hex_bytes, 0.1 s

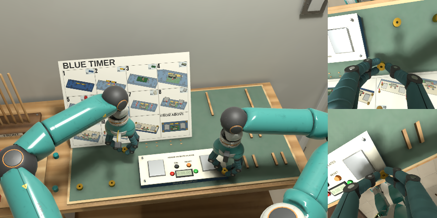R 196 933 585, 2 100 -1, 95 -3 -30, 9, tips 0 -13 146, 12 12 146, -12 14 147. L -123 915 649, 2 100 0, -100 2 4, 10, tips 0 14 145, 12 -12 146, -12 -14 146. Base. Camera 985, 1 74 67, 100 -1 0

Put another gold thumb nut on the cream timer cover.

800800800800800800FFF80080080080080080080080080084572A80680A80075CFFF80080080080080F7FB800800800800800800
